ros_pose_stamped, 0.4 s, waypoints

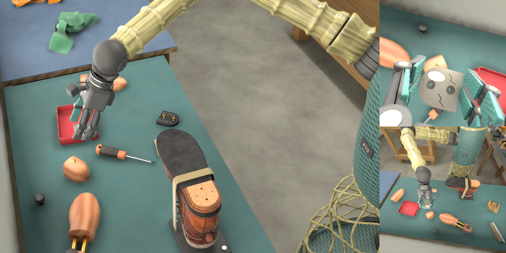R 943 -220 173, 45 4 -89, 8 -100 -1, 64. Camera 854 807 1078, -15 -72 -68, -98 21 0
pose: {position: {x: 0.9430, y: -0.2199, z: 0.1727}, orientation: {x: -0.972, y: -0.037, z: -0.230, w: 0.014}}
gripper: {position: 0.0644}

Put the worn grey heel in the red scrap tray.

pose: {position: {x: 0.9860, y: -0.3687, z: 0.1178}, orientation: {x: -0.972, y: -0.022, z: -0.233, w: 0.008}}
gripper: {position: 0.0568}
